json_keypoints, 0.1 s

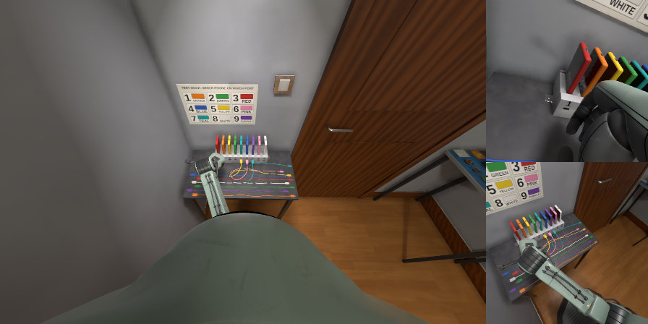R 611 186 852, 5 20 -98, 93 -36 -3, 10, tips 22 35 129, 23 77 131, 8 53 89, -14 49 80. Base. Camera 102 2 1644, 58 1 -82, 2 -100 0
{"arm": {"points": [605.2, 161.6, 969.4, 597.2, 191.7, 852.5, 625.2, 180.7, 851.6], "thumb": [22.1, 35.5, 128.6], "index": [23.3, 76.6, 130.9], "middle": [8.3, 52.6, 89.3], "ring": [-13.7, 48.6, 79.5]}, "base": [0.0, 0.0, 0.000]}

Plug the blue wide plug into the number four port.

{"arm": {"points": [608.2, 180.4, 969.0, 594.4, 209.8, 852.5, 623.9, 203.3, 851.3], "thumb": [21.7, 36.0, 128.6], "index": [23.0, 76.5, 130.9], "middle": [8.2, 52.6, 89.4], "ring": [-13.7, 48.5, 79.6]}}
